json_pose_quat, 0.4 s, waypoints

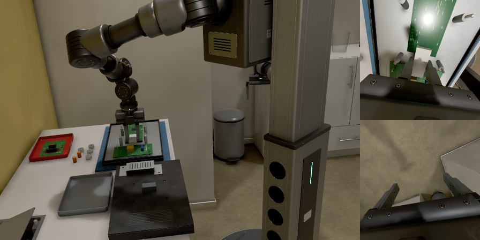R 425 -503 25, 0 0 -100, 74 68 0, 110. L 442 288 51, 0 0 -100, -58 -81 0, 30. Base. Camera -702 972 645, 72 -59 -37, -65 -76 -6
{"right": {"position": [0.425, -0.503, 0.025], "rotation": [0.000, -0.402, -0.915, 0.000], "gripper": 0.110}, "left": {"position": [0.442, 0.288, 0.051], "rotation": [0.002, 0.953, -0.304, 0.002], "gripper": 0.030}, "base": [0.000, 0.000, 0.000]}

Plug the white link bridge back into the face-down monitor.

{"left": {"position": [0.442, 0.288, 0.042], "gripper": 0.000}}
